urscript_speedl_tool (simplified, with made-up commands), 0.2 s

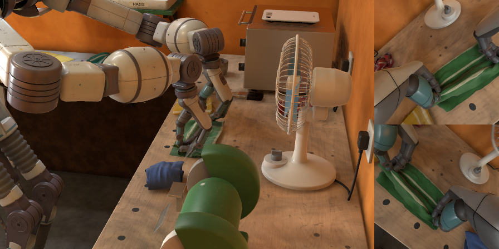R -10 730 1453, -47 88 4, 88 48 -7, 0, tips 21 53 151, 30 67 153, 6 67 153. L 66 724 1654, -44 89 14, -84 -46 29, 0, tips 22 -52 150, 30 -69 153, 6 -70 153. Base. Camera 1614, 0 42 91, 100 -1 0

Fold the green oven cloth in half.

right: speedl(in_tool([0.000, 0.000, 0.000, 0.00, 0.00, 0.00]), a=5)
right: rq_move(254)
right: set_thumb([0.000, 0.000, 0.000])
right: set_index([0.000, 0.000, 0.000])
right: set_middle([0.000, 0.000, 0.000])
left: speedl(in_tool([0.001, -0.042, -0.013, 0.00, 0.00, 0.00]), a=5)
left: rq_move(254)
left: set_thumb([0.000, 0.000, 0.000])
left: set_index([0.000, 0.000, 0.000])
left: set_middle([0.000, 0.000, 0.000])
set_base([0.000, 0.000, 0.00])
